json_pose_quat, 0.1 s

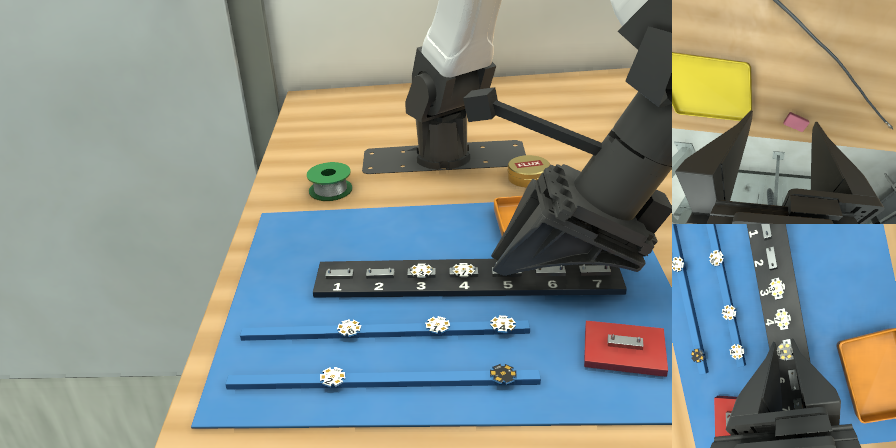R 327 -254 852, 0 -49 -87, -100 4 -2, 19. L 398 297 948, 3 -1 -100, 8 100 -1, 75. Camera 885 -318 1240, -84 -13 -52, -9 99 -11
{"right": {"position": [0.327, -0.254, 0.852], "rotation": [0.175, 0.670, -0.698, 0.182], "gripper": 0.019}, "left": {"position": [0.398, 0.297, 0.948], "rotation": [0.017, 0.039, 0.999, -0.007], "gripper": 0.075}}

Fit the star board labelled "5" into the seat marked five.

{"right": {"position": [0.326, -0.255, 0.852], "rotation": [0.179, 0.671, -0.696, 0.181], "gripper": 0.009}}
